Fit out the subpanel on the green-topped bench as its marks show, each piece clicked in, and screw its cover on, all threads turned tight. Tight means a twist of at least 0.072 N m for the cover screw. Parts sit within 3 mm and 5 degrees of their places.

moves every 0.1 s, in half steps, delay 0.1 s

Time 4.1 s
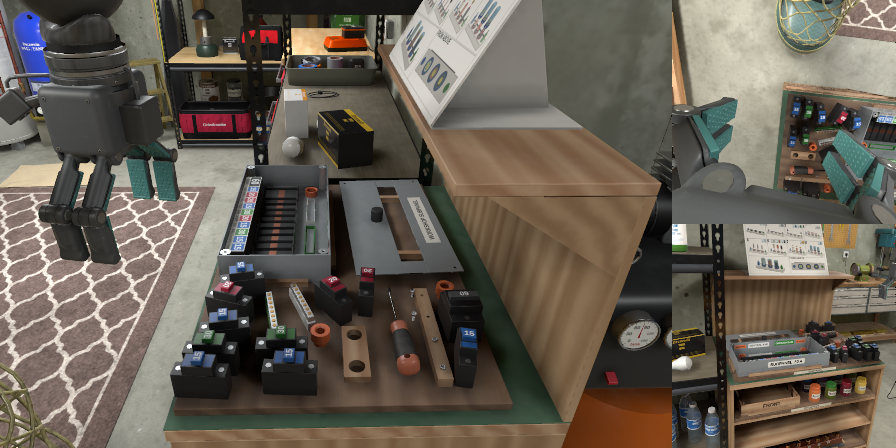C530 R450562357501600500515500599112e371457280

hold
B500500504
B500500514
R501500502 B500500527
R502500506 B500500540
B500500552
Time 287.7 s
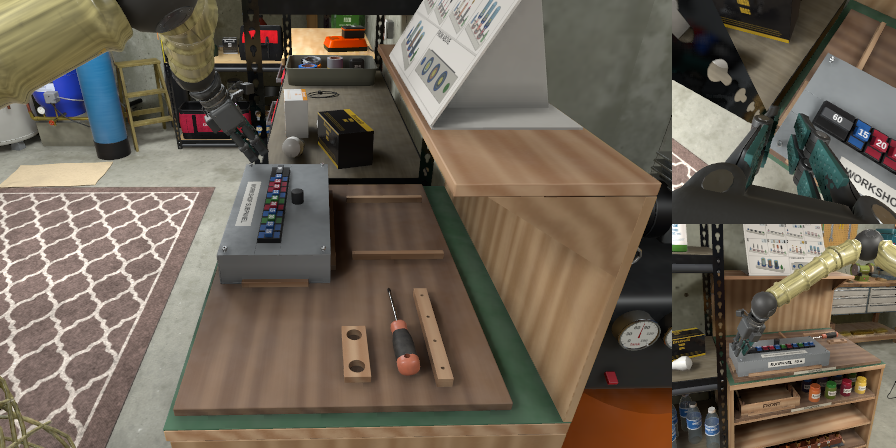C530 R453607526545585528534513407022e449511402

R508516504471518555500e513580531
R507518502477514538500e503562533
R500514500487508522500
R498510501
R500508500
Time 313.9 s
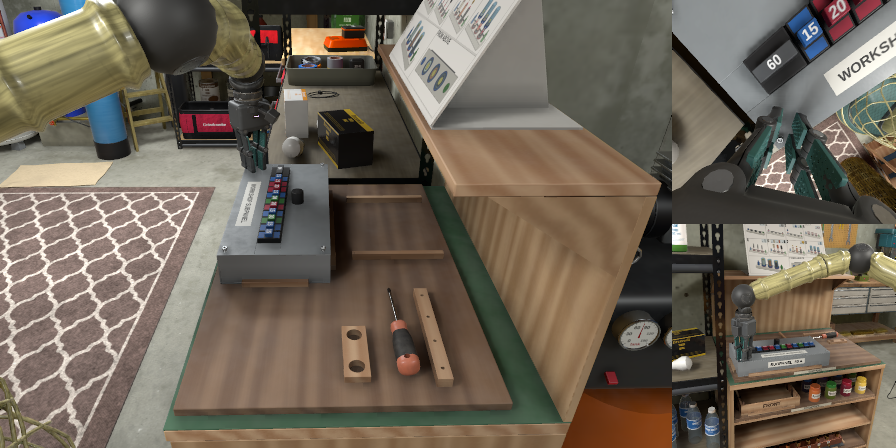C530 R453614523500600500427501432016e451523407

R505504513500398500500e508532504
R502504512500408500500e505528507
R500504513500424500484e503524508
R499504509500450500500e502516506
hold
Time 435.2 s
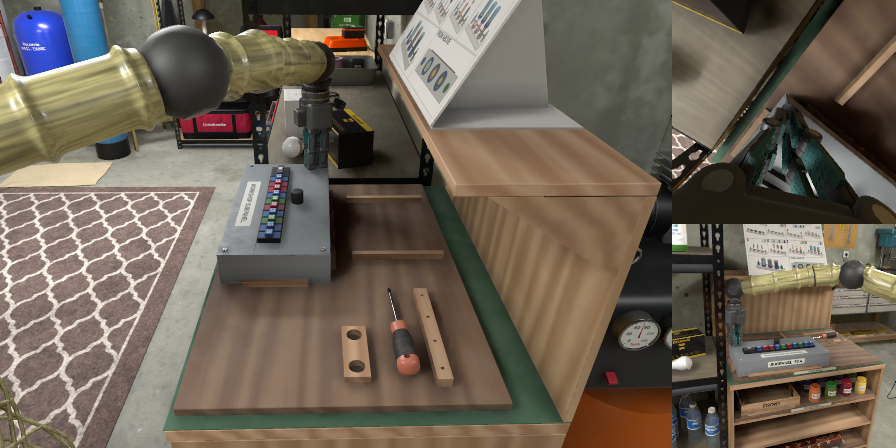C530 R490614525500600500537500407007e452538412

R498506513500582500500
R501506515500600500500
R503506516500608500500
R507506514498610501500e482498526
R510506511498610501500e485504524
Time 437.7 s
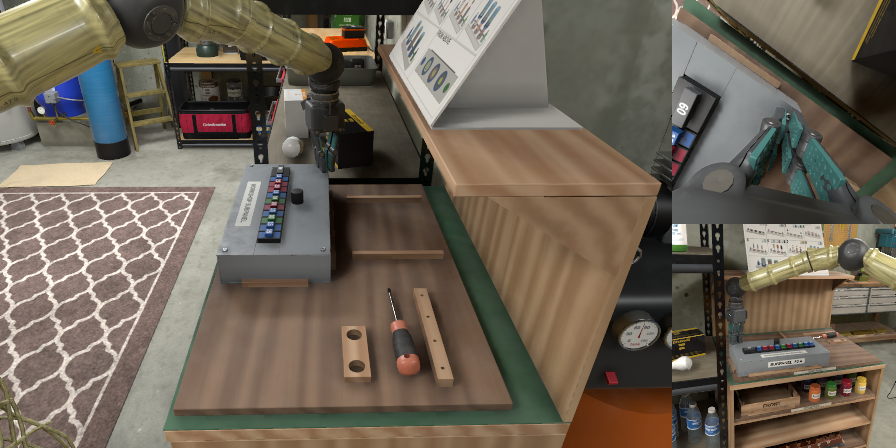C530 R495614523501600501597499524007e436518425

R487506500498582501500e470484523
R492506501498554501500
R496506499499524503500
hold
hold
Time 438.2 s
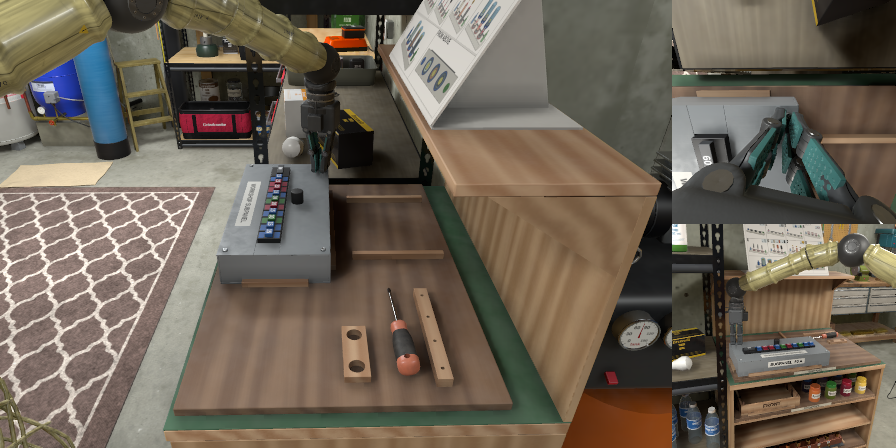C530 R492614523500600501596500473007e431514429

R500506500498502501510
hold
hold
R502508499499500498500
hold
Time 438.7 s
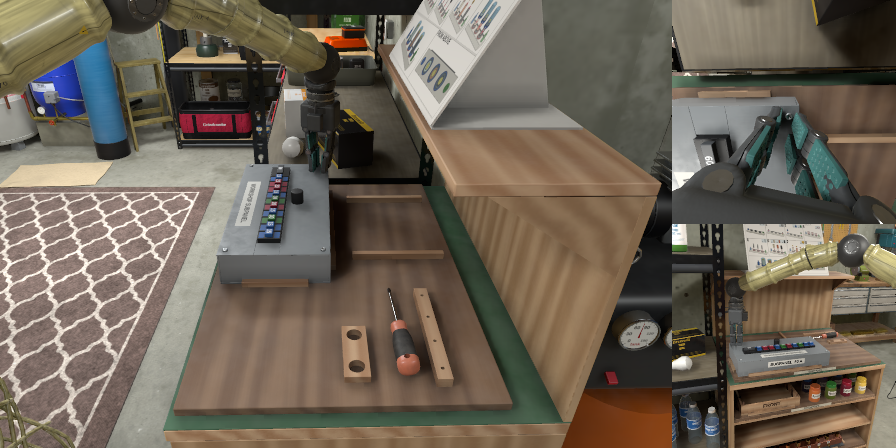C530 R492614523499600500596501473017e431514429

hold
R502494499498498501500
R499482498500492500500
R492470501500470500500
R483466500500444500500
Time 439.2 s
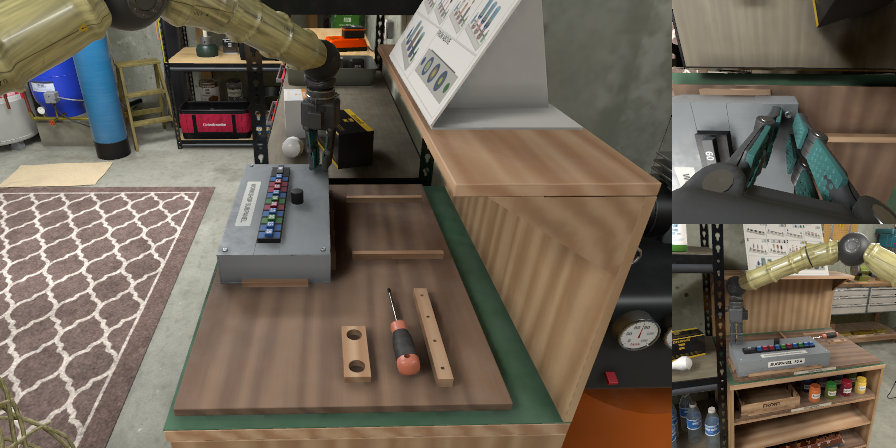C530 R492612523500600500597500478017e430513429

R477474502500422500500
R477484500500410500500e516486473
R475488500500404500500e520490472
R474492499500404500500e518494474
R472496499500404500500e517496477
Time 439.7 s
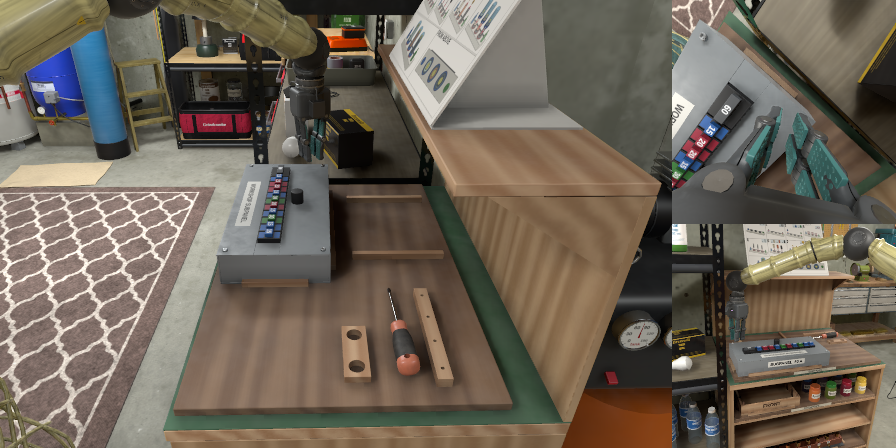C530 R486606523501600500585499552017e433508423

R472498499500404500503e519500476
R474498499500406500500e521502476
R474500499500406500500
R474500499500404500500
R473500501500404500500
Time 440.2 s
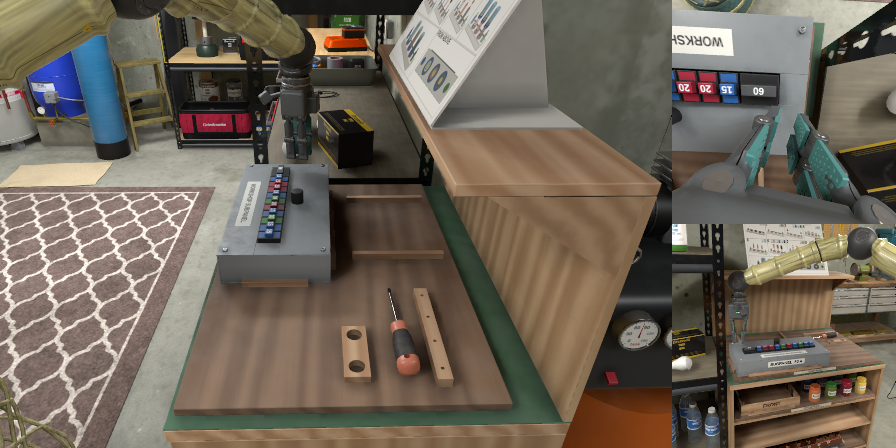C530 R479606522501600501513499599020e438508417

R472500499498404501500e521514482
R474500499498406501500e522516479
R474502499500406500500e520514480
R474500499500404500500e520514480
R472500499500404500500e518514485
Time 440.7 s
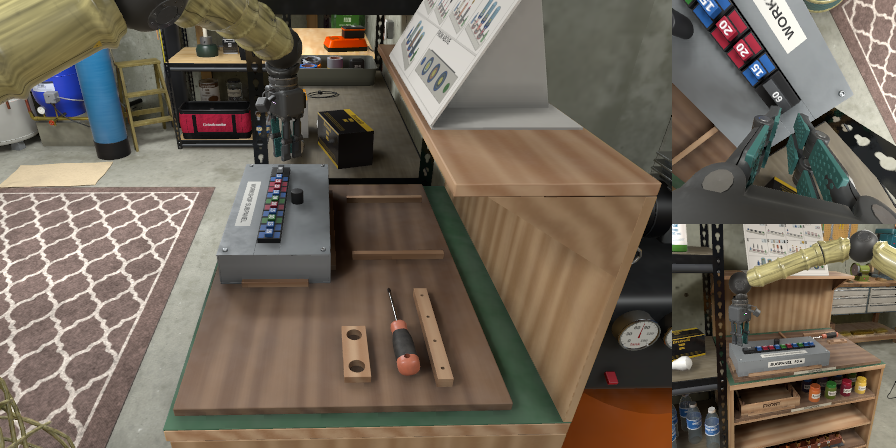C530 R472606522501600501431500572020e443510412

R473500503498406501500e514516491
R474500505496406499500e511520496
R475500507496406499500e510522499
R475500502498406501500e513520493
R476502498499406503500e515518488
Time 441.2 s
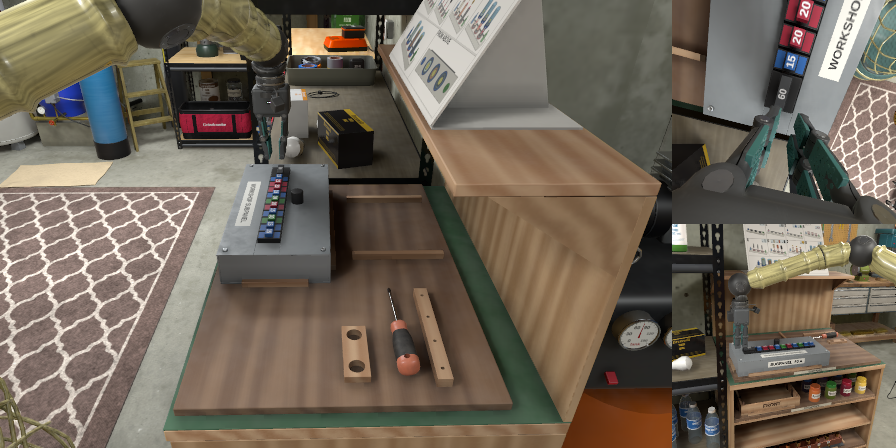C530 R465606523502600499400502491020e447515409

R478500497498404501500e516520486
R478502499500404500500
R479506501501404502500
R479506505501404504500e513526495
R478508514501406502500e510532503
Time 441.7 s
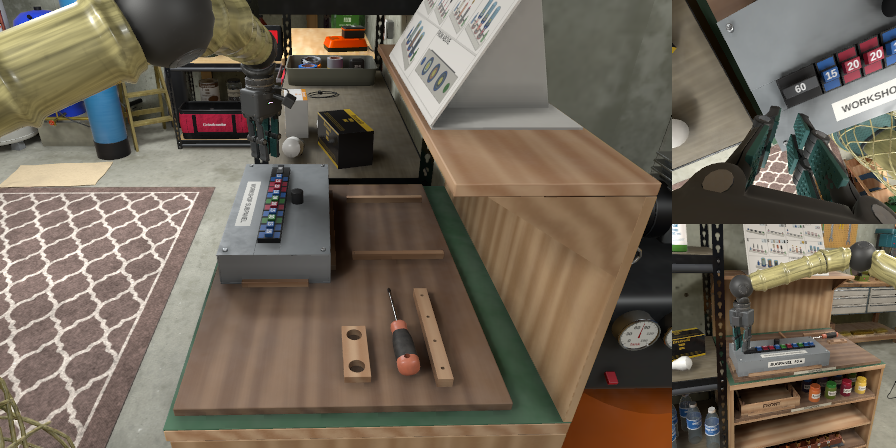C530 R459607523501600500445501417020e450520407

R479512518501410502500e506534511
R480516516498424501500e502530512
R484522510500442500500
R491520503501466502500
R496514501500486500500
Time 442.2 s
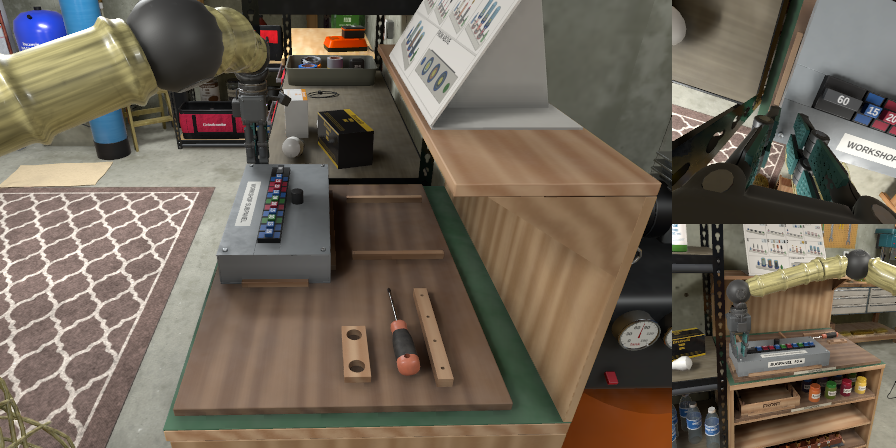C530 R454611526500600500510500401020e452528409

R498508501
R496504501
R498502501
hold
hold
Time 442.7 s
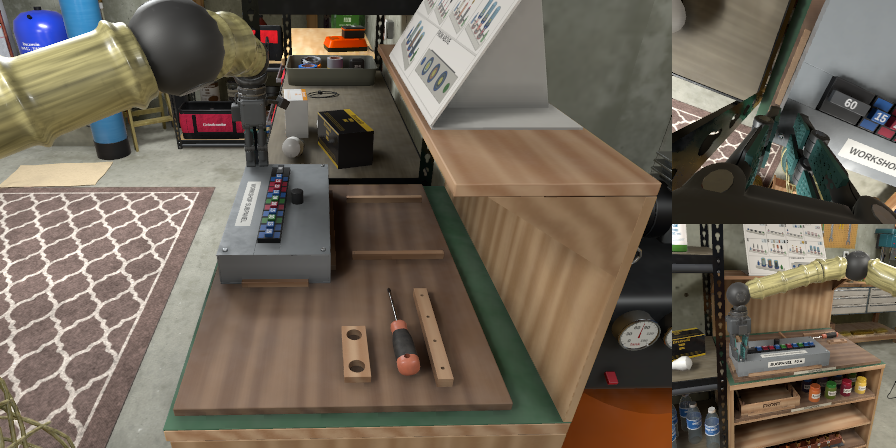C530 R454613526500600500513500401020e452529409

hold
R500504500
R500510500
R500512500
R500508500500500500479
R500506500
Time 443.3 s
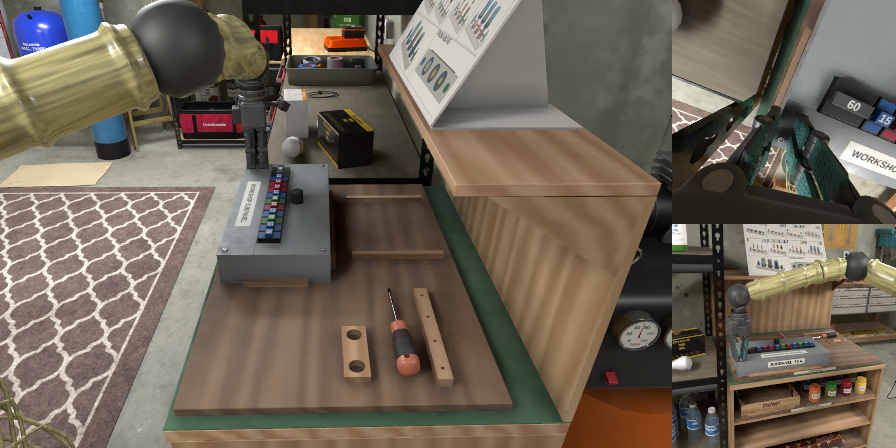C530 R454614526500600500513500401020e452530409

hold
hold
R500506500500504500500
R499506496500526500500
R500506494500552500500e501492496
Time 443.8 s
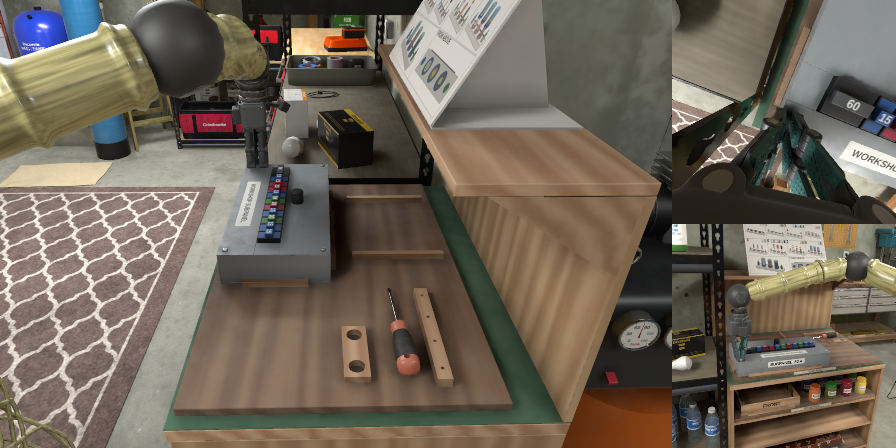C530 R454615526500600500510500400007e452530409

R499506490500576500500
R495506487500594500500e494474496
R493506486500604500500e492470496
R489506487498604501500e489470500
R488506489498604501500e485468505
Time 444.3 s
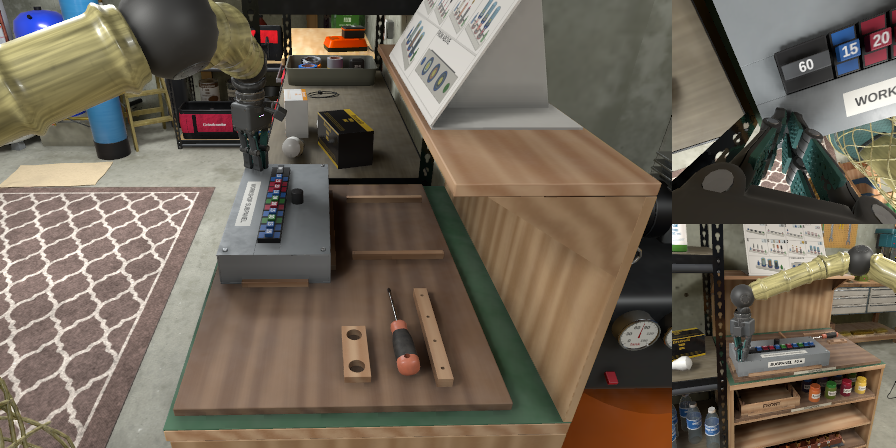C530 R453615523501600501436501423007e451524408

R486506490498602501500e483466506
R485506493498604501500e480464509
R483506495498606501500e475464513
R482506498498610501500e470462517
R482506502500610500500e468464522
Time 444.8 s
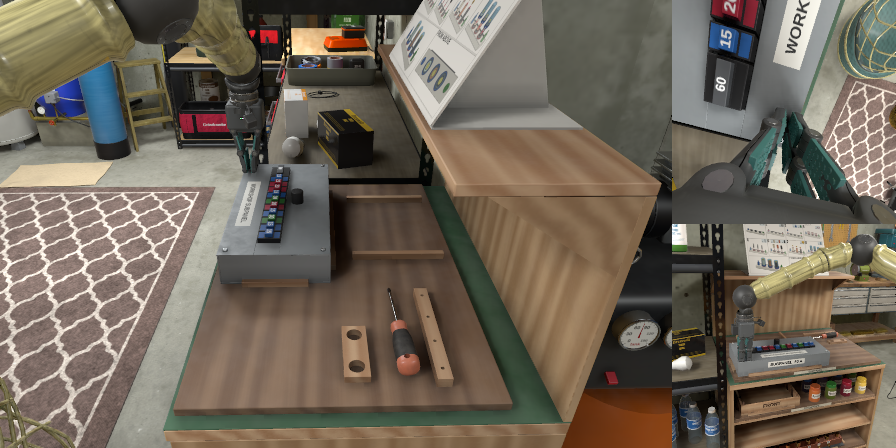C530 R450614522501600500400501508007e446514410

R483506506498610501500e464466525
R484506510499612503500e460468531
R488506513501614502500e456468532
R490506514500616500500e453470536
R495506515500608500500e457476534
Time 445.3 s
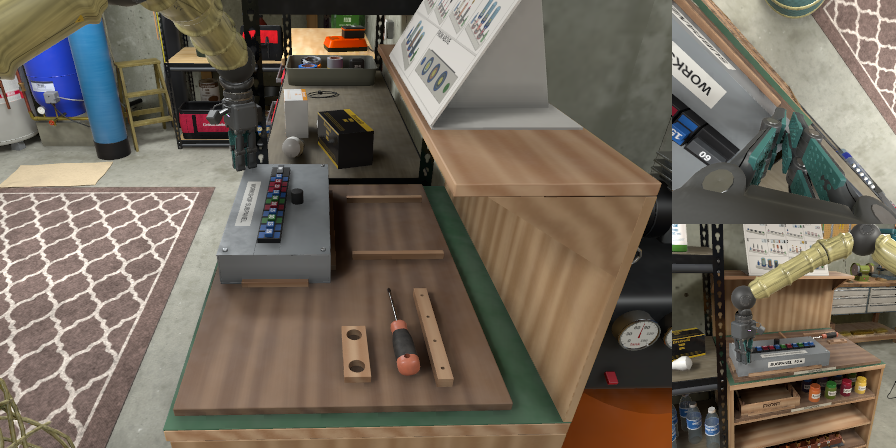C530 R446614524501600500456500590008e436504416

R498506513500588500500e462482530
R499506509500564500500e472488523
R499506504500534500500
hold
hold
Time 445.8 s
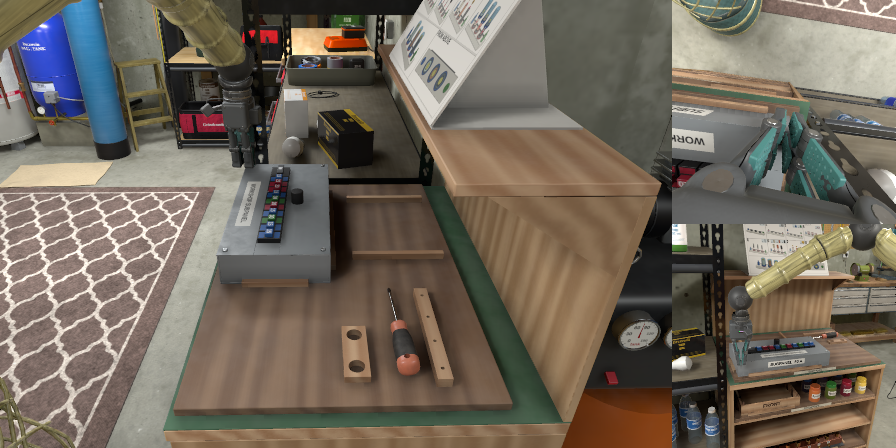C530 R446614526501600500513500599007e427499423

R500506500501502502511
hold
hold
hold
hold
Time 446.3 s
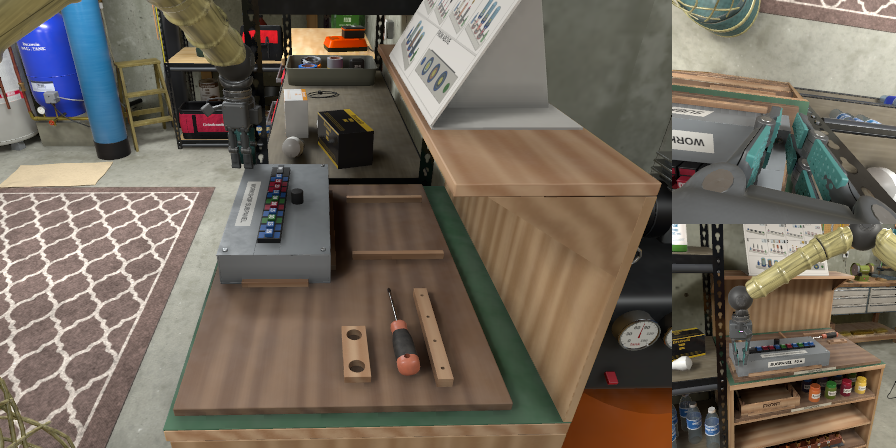C530 R446614526501600500514499599017e427499423

R499506498498500501500
hold
hold
R500496500
R499482498
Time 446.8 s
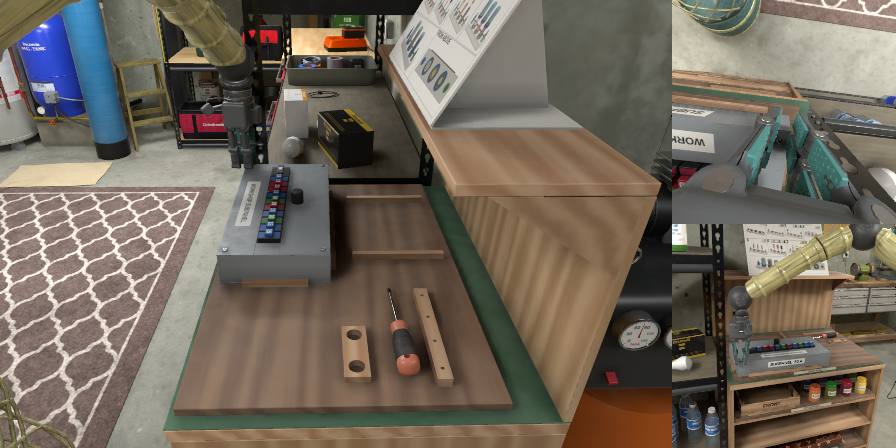C530 R446614526501600500514500599018e427499423

R500454500
R497430499
R494412494e489456474
R486410486500500500540e489452468
R479424478500500500540e485450465
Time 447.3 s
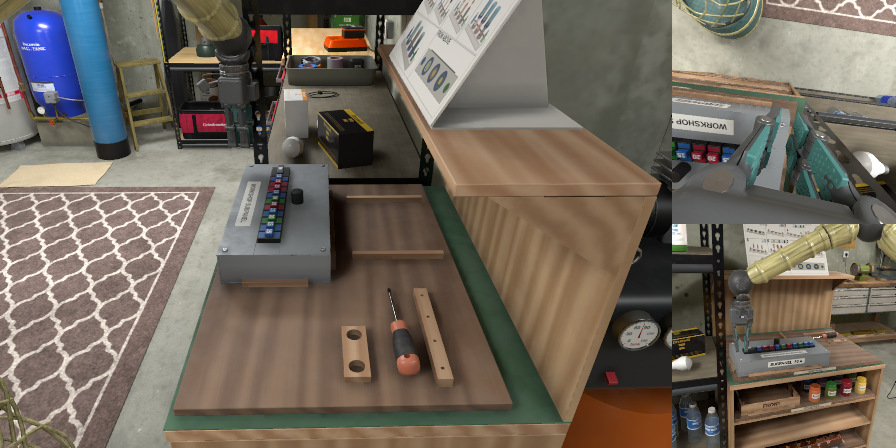C530 R445598525501600500514500599018e425492419

R468444471500500500538e485452465
R457470458e487454462
R453490451e487458464
R457502458e490470472
R468506469
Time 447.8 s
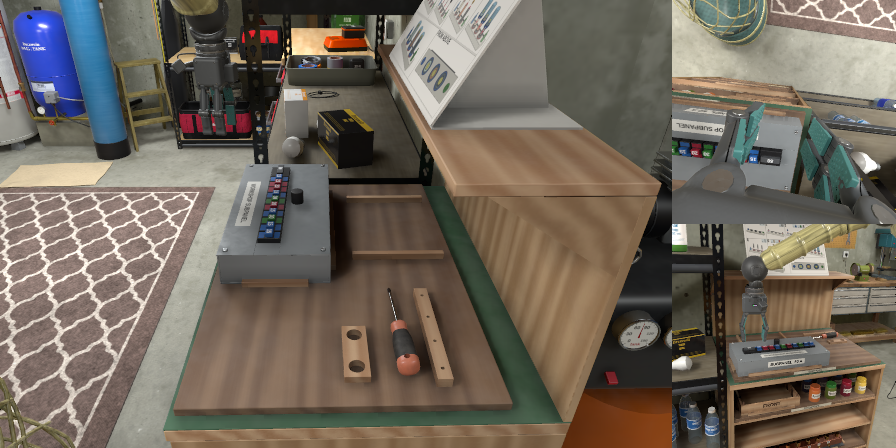C530 R435588515501600500513500599059e421479409

R481510483
R494510494
hold
R500504500
hold
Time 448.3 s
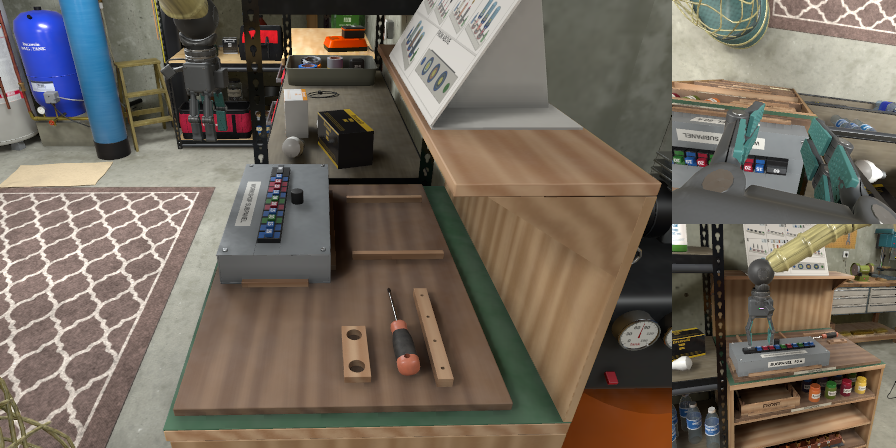C530 R431590512501600500513500599059e420476407

hold
hold
hold
hold
hold
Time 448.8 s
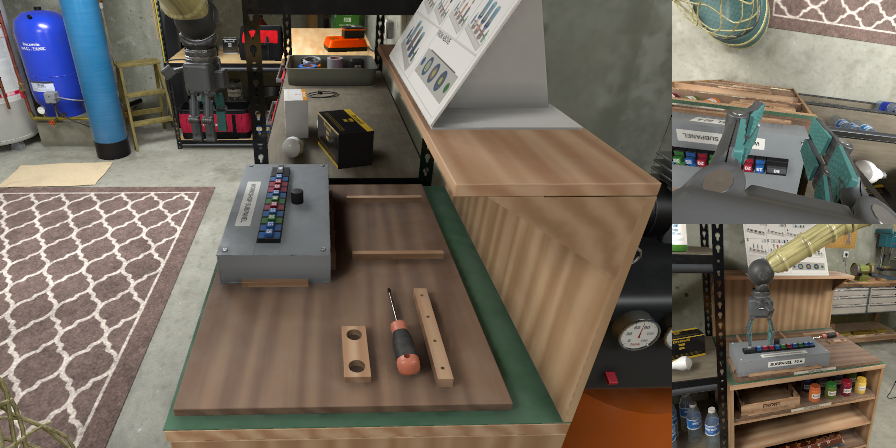C530 R431590512501600500513500599059e420476407

hold
hold
hold
hold
hold
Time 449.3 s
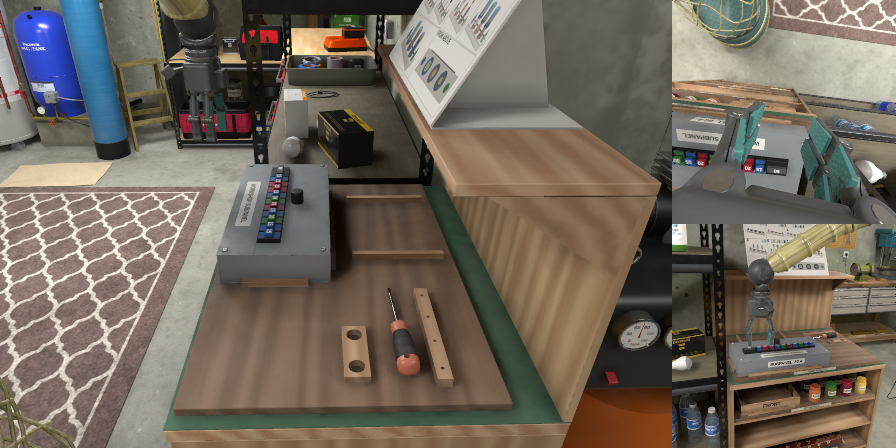C530 R431590512501600500513500599059e420476407

done
